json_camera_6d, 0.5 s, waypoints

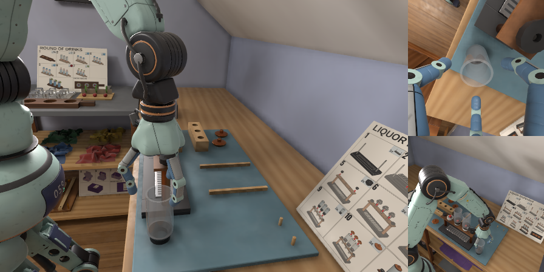R -91 101 491, -7 91 41, 98 -2 21, 85, tips 0 -50 147, 44 25 146, -44 26 146. Base. Camera 449, 7 -91 -41
{"arm": {"position": [-0.091, 0.101, 0.491], "rotation": [-0.200, -0.418, 0.886, 0.977, -0.023, 0.210], "gripper": 0.085, "thumb": [0.000, -0.050, 0.147], "index": [0.044, 0.025, 0.146], "middle": [-0.044, 0.026, 0.146]}, "base": [0.000, 0.000, 0.000]}

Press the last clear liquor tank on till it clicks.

{"arm": {"position": [-0.091, 0.126, 0.503], "rotation": [-0.201, -0.418, 0.886, 0.977, -0.024, 0.210], "gripper": 0.038, "thumb": [0.000, -0.026, 0.147], "index": [0.024, 0.014, 0.147], "middle": [-0.024, 0.014, 0.146]}, "base": [0.000, 0.000, 0.000]}
